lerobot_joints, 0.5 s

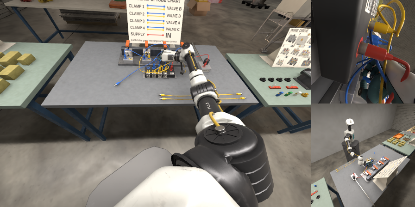R joints 47 47 53 93 -57 -132, 663 -561 53, 87 -26 -43, 31 95 5, 1, tips 15 35 106, 19 57 109, 7 45 63, -10 43 56, -22 42 51. Torso joints 266. Base. Camera 102 -51 503, 43 -38 -82, -59 -80 6
{"j1.pos": 47.3, "j2.pos": 47.1, "j3.pos": 53.4, "j4.pos": 92.7, "j5.pos": -57.4, "j6.pos": -132.5, "grip.pos": 1, "thumb_x.pos": 15.1, "thumb_y.pos": 35.2, "thumb_z.pos": 105.9, "index_x.pos": 18.7, "index_y.pos": 56.9, "index_z.pos": 108.9, "middle_x.pos": 6.7, "middle_y.pos": 45.3, "middle_z.pos": 62.7, "ring_x.pos": -10.1, "ring_y.pos": 42.9, "ring_z.pos": 55.7, "little_x.pos": -21.9, "little_y.pos": 42.1, "little_z.pos": 50.8, "t1.pos": 266.4, "forward.pos": 0.0, "left.pos": 0.0, "turn_left.pos": 0.0}

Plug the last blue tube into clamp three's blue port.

{"j1.pos": 47.4, "j2.pos": 47.2, "j3.pos": 53.3, "j4.pos": 92.6, "j5.pos": -57.5, "j6.pos": -132.7, "grip.pos": 16, "thumb_x.pos": 17.6, "thumb_y.pos": 26.7, "thumb_z.pos": 106.2, "index_x.pos": 17.0, "index_y.pos": 68.4, "index_z.pos": 107.3, "middle_x.pos": 5.8, "middle_y.pos": 43.0, "middle_z.pos": 73.8, "ring_x.pos": -10.0, "ring_y.pos": 40.2, "ring_z.pos": 65.7, "little_x.pos": -21.1, "little_y.pos": 38.9, "little_z.pos": 58.7, "t1.pos": 266.4, "forward.pos": 0.0, "left.pos": 0.0, "turn_left.pos": 0.0}
